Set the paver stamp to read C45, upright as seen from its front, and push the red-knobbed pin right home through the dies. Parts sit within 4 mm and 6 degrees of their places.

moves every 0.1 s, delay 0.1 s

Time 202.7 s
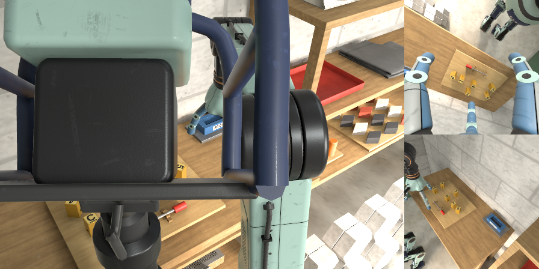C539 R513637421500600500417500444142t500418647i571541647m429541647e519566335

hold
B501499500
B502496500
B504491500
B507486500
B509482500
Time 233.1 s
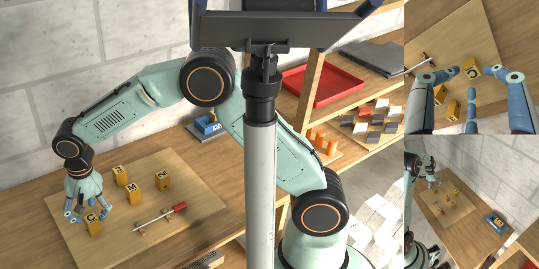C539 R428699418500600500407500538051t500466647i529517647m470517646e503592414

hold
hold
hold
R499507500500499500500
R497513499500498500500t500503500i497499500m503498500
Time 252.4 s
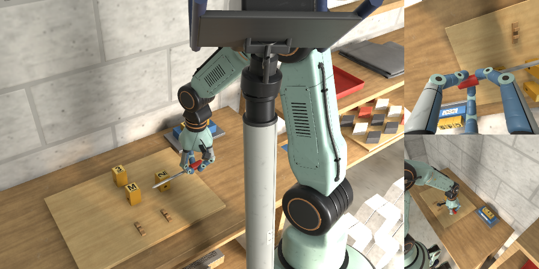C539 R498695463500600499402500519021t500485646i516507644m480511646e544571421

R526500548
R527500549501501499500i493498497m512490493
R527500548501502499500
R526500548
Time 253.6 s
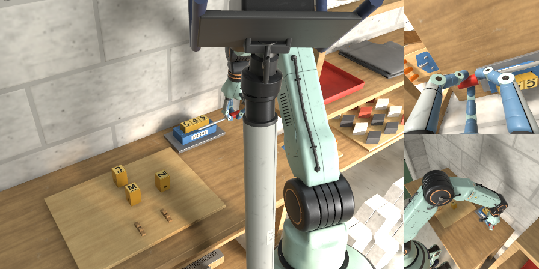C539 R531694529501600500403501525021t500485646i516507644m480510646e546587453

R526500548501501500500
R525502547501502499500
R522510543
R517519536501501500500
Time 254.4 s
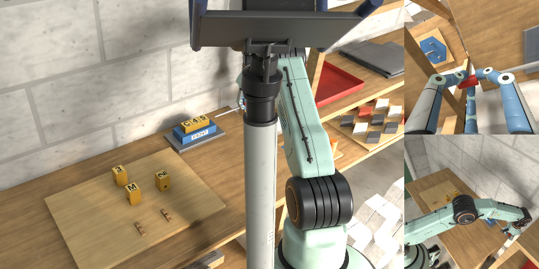C539 R544707559502600501404502527021t500485646i516507644m480510646e552614477

R498508498t499507497i494498498
R499503499
R500502500
R500502500
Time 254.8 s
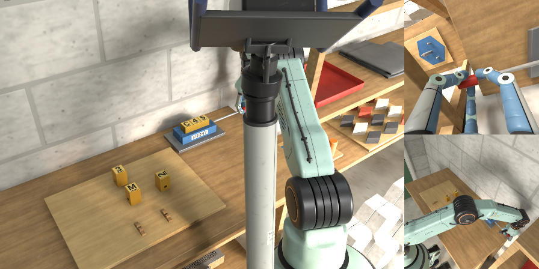C539 R544710559502600501404501527021t500485646i516507645m480510646e551615478

hold
hold
R497501499500500499500
R495501498501500499500
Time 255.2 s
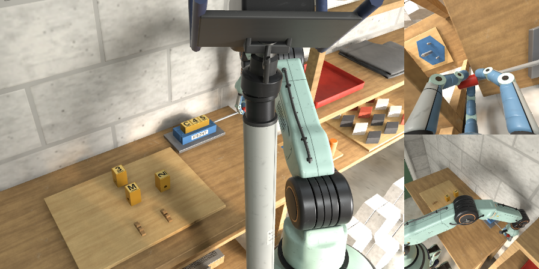C539 R544711559502600501404502528021t500485646i516507645m480510646e551616478

R495501498
R495500498
R495500497
R495500497
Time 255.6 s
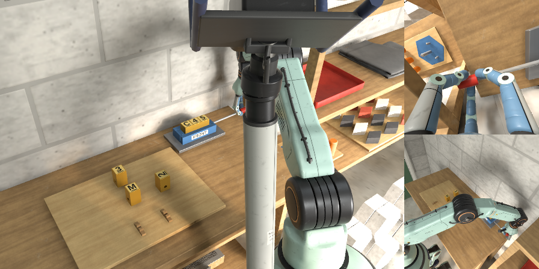C539 R541711558503600502404502527021t500485646i516507645m480510646e550615477

R496500498
R498501499499500500500
hold
R500500500
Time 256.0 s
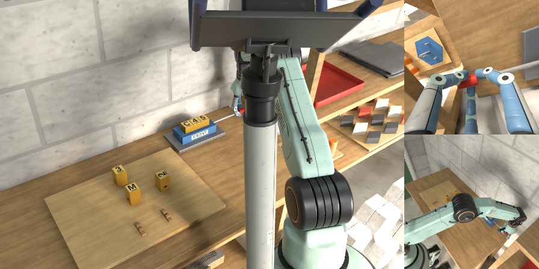C539 R540712557503600502404502528021t500485646i516507645m480510646e549614477

hold
hold
R495501498500499501500
R490502496499498502500
R489503495499498502500
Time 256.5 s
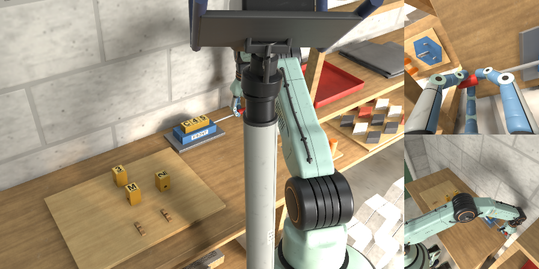C539 R539712557502600501404501526021t500485646i516507645m480510646e549614477

R489503495499499502500
R488501494
R488501494499499501500
R488501494
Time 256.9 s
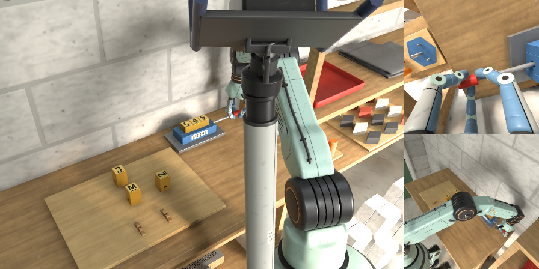C539 R534713554500600500403500525021t500485646i516507645m480510646e547614476

R488501493
R485500490500500501500
R481500488
R481500488
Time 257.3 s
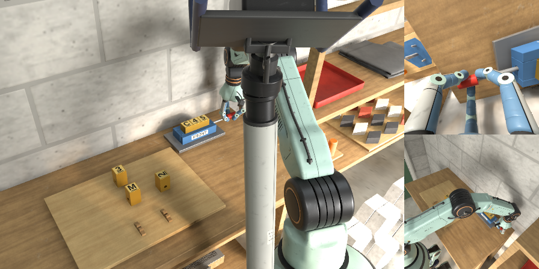C539 R527713550498600499403499524021t500485646i516507645m480510646e545612475

R484500490t499505497i496498498m509493495
R490499494t500502499i499499499m503497498
R496499497t500499500i501501500m499501500
R499500499t500497500i503502500m497502500
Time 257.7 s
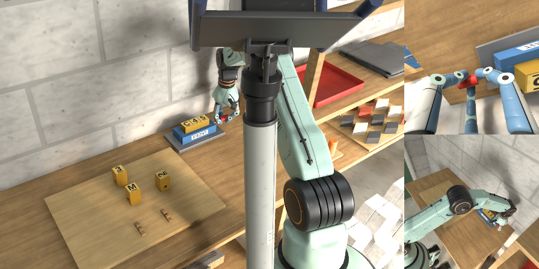C539 R522713546498600499403499524022t500484646i517506645m479511646e542610472

Rt500495500i504503500m496502500
Rt500489500i506505501m495503500
Rt500491500i504505501m497502500
Ri503504501m501500500
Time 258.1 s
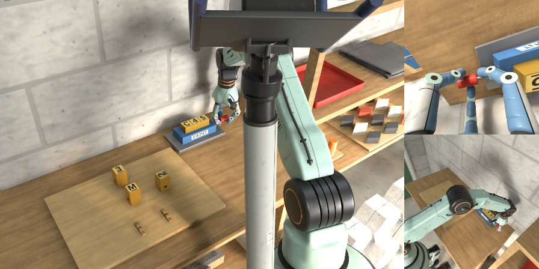C539 R522713546498600499403499524034t500476646i521510645m475514646e541609472

R500498500i501502501
R501488502500503500500
R503478506500509499500t500503501i498500501m504499501
R508484516500525499500t500502500i497499499m503499499
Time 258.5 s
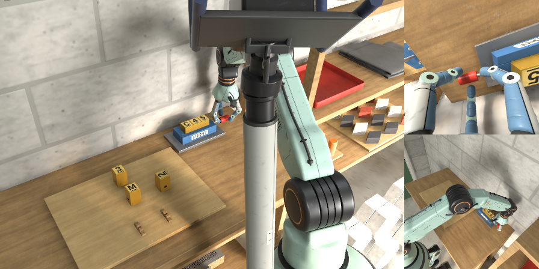C539 R522710547498600499404499528038t500473646i523513646m476513646e542609472

R513497526500542499500t500503500i498499500m503499500
R513511528500545499500t500503499i495497498m504497498
R508518521500536499500t500499500i501500500m499500500
R496516506500521500500t500503499i497498499m503498499
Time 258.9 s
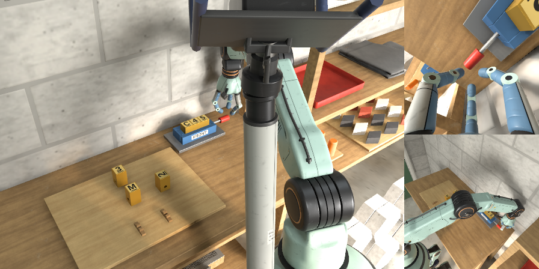C539 R526709556500600500429500570031t500476646i520512646m479512646e544616476

R484510492501507500500t500499501i501501501m499501501
R478505486t500503499i497498499m504498499
R479501487t500505498i493496497m507496497
R486499491t500499501i502501501m499501501
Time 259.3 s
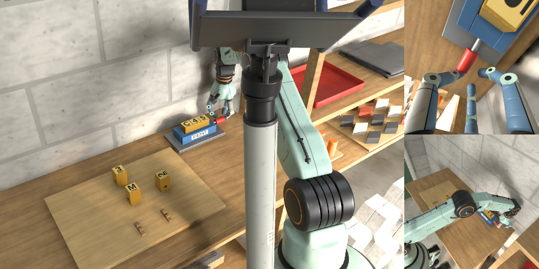C539 R520714554500600500444500583027t500477646i519511645m481511646e541618477

R492500495
R495500497
R497500498t500499500
R498500498
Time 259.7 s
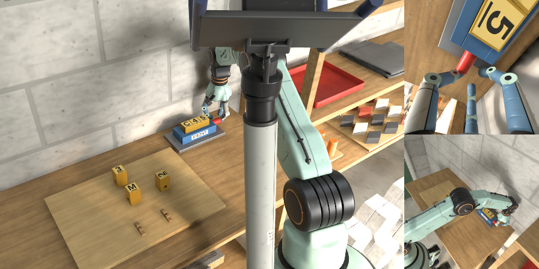C539 R516714552500600500444500583031t500476647i520512646m480512647e539616475

hold
Rt500499500
hold
R499499500
R502498502
R505495503t500492501i505503500m494503500
R503486502t500487500i509505500m491505500
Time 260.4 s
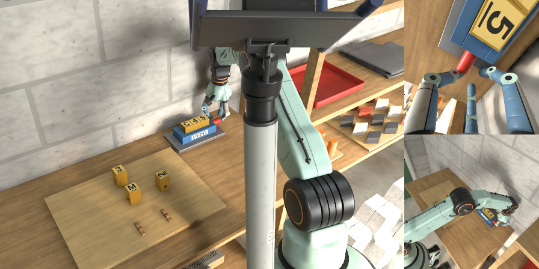C539 R517713552500600500443500582031t500476646i521512647m480512647e539616475

R498477499t500490500
R487469492501500501500
R476467486
R467475481501500501500t500501500m499501500
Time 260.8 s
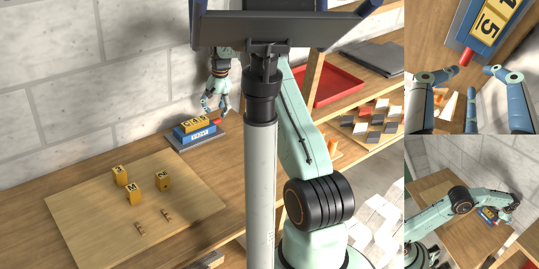C539 R515704551499600501444499583051t500465647i529517647m471516647e539611472

R462485478502500501500
R459491476502500501500
R458494476502500501500
R458496476502500502500
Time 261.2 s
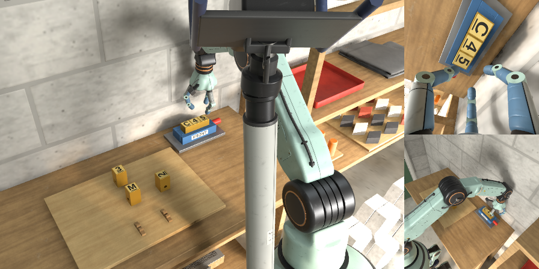C539 R499696541498600504444496583052t500466647i530517647m471517647e533603464

R458498476502500502500
R459502477502500502500
R462510478
R468524481501499501500
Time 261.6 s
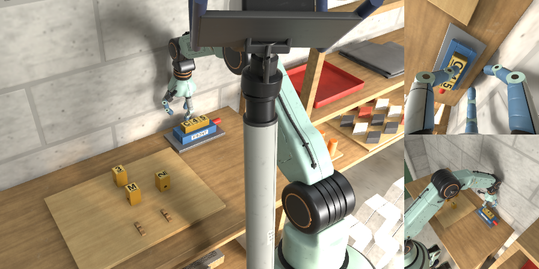C539 R481695530496600507444492582052t500466647i530517647m471517647e527599457

R477535486
R488535493501500501500
R497526499
R505514503
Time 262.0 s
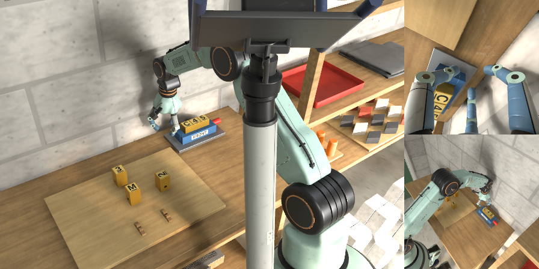C539 R471708523495600509444490582052t500466647i530517647m471517647e520604457

R512505507
R515500509
R515500509
R517500510
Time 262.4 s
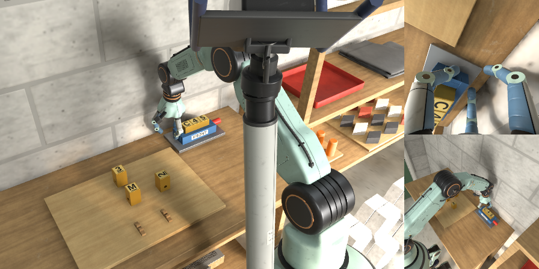C539 R474712526494599509444489582052t500466647i530517647m471517647e522605459

R522501514
R526501517
R529502518
R525501515
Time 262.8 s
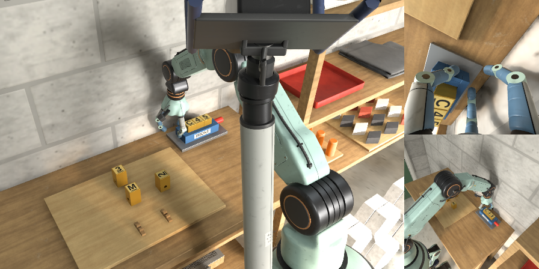C539 R478711528494599508446490584053t500465647i530517647m471517647e524605461

R523501514
R523501515
R524501516
R524501516
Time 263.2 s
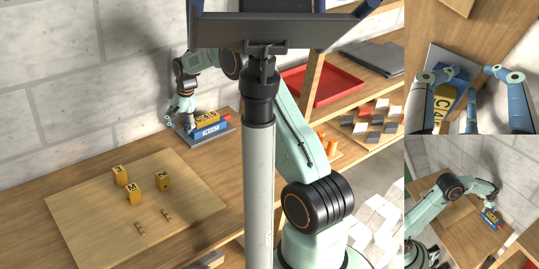C539 R485711533494599508446490584053t500465647i530517647m471517647e527606463

R524501515
R522501514
R520501513
R516501511
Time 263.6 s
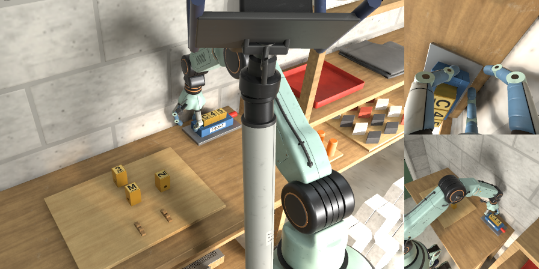C539 R492711537494599508446490584053t500465647i530517647m471517647e529606465

R512501508
hold
hold
R499499499t500498500i503502500m497502500
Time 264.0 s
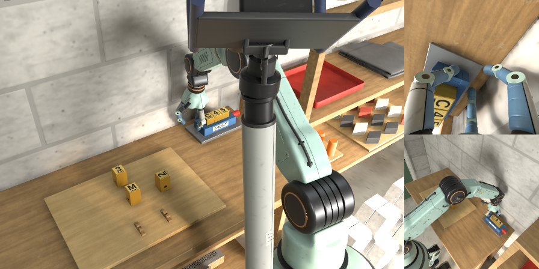C539 R494711539494599508446490584053t500465647i530517647m471517647e530607466

R489493492t500497500
R486475486t500496500
R489459483t500498500
R496454478m499500500
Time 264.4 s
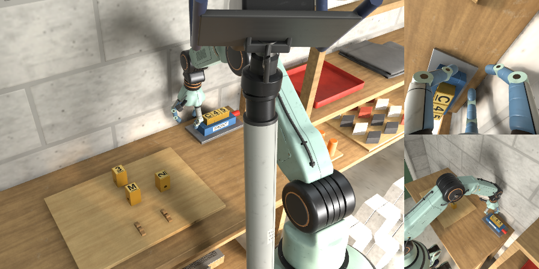C539 R490704535494599509444489582059t500462647i532519647m468519647e530603462

R504458472
R510463466t500501500
R514470463
R513477469
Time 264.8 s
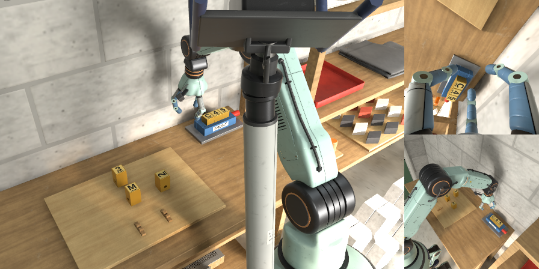C539 R493687522494599510444489582060t500462647i533519647m467519647e534588450

R509484478
R505492488
R502497495
hold
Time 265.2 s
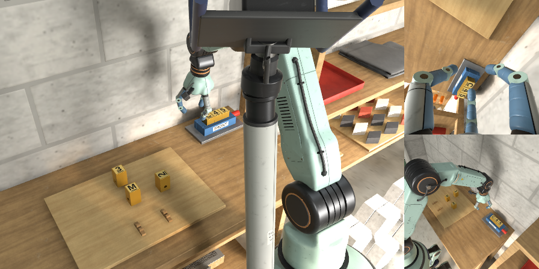C539 R497681513494599509444489582059t500462647i533519647m467519647e539580440

hold
hold
hold
hold
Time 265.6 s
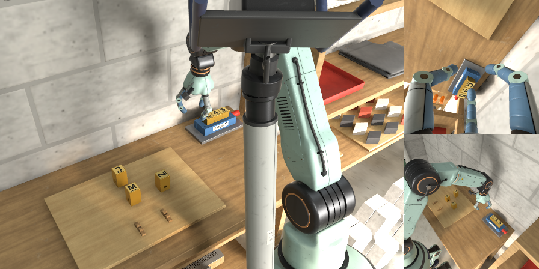C539 R497681513494599509444489582059t500462647i533519647m467519647e539580440

hold
hold
hold
hold
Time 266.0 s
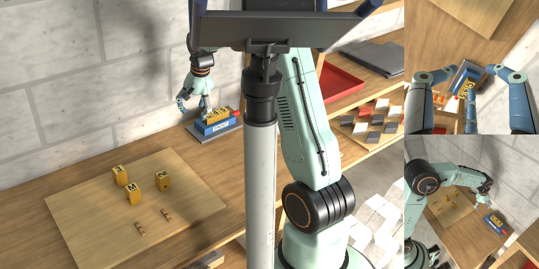C539 R497681513494599509444489582059t500462647i533519647m467519647e539580440

done
